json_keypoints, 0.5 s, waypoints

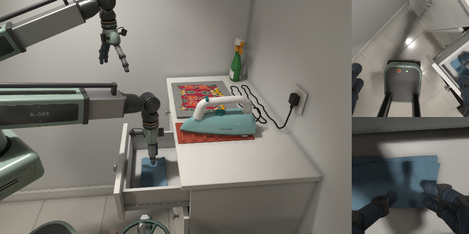R 513 -354 863, 0 0 -100, 71 70 0, 34, tips 0 -26 145, 12 25 147, -12 25 146. L 596 -71 1154, 0 0 -100, 0 -100 0, 126, tips 0 75 145, 12 -74 147, -12 -74 147. Camera -22 -924 1546, 64 54 -54, 64 -77 0
{"right": {"points": [513.4, -354.0, 982.9, 493.8, -373.6, 863.0, 532.5, -335.3, 862.8], "thumb": [0.0, -26.4, 145.3], "index": [11.5, 25.3, 146.8], "middle": [-11.5, 25.0, 146.3]}, "left": {"points": [596.4, -71.5, 1273.6, 596.4, -144.4, 1153.5, 596.3, 1.7, 1153.7], "thumb": [0.0, 75.2, 145.4], "index": [11.5, -74.1, 146.5], "middle": [-11.5, -74.1, 146.5]}}

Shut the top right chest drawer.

{"right": {"points": [494.7, -306.8, 1072.9, 467.5, -334.3, 956.1, 506.1, -296.0, 950.9], "thumb": [0.0, -26.3, 145.3], "index": [11.5, 25.4, 146.9], "middle": [-11.5, 25.7, 146.8]}, "left": {"points": [596.3, -71.3, 1273.7, 596.3, -144.2, 1153.7, 596.2, 1.9, 1153.8]}}
